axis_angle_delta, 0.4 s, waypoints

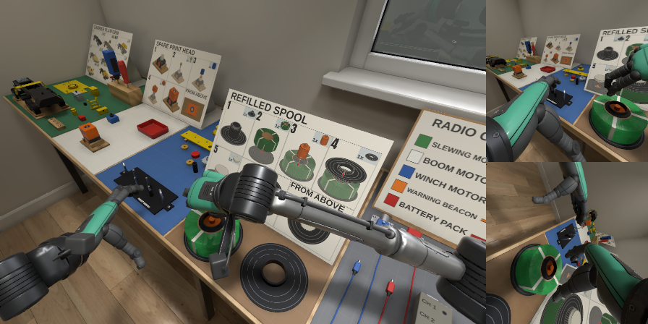R 490 25 117, 45 -19 -87, 42 91 2, 80, tips 15 0 126, 23 95 126, 6 95 125, -10 40 66, -21 39 60. L 479 180 91, 35 -56 -75, -94 -20 -29, 96, tips 15 37 106, 21 -130 107, 4 -131 108, -12 -131 104, -30 -124 85. Base. Camera 157 -6 520, 77 -6 -63, -7 -100 1

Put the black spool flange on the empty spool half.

right position: -5.6 -7.2 -2.2; rotation: 0.44 0.89 -0.15 14.8; gripper: 6.2; thumb: 0.0 0.7 -0.1; index: 0.0 -0.6 -0.1; middle: 0.0 -0.9 0.0; ring: 0.0 0.0 0.1; little: 0.0 0.0 0.0
left position: 0.0 -0.1 0.0; thumb: 0.0 0.0 0.0; index: 0.0 0.0 0.0; middle: 0.0 0.0 -0.1; ring: 0.0 -0.1 -0.1; little: 0.0 -0.2 -0.1
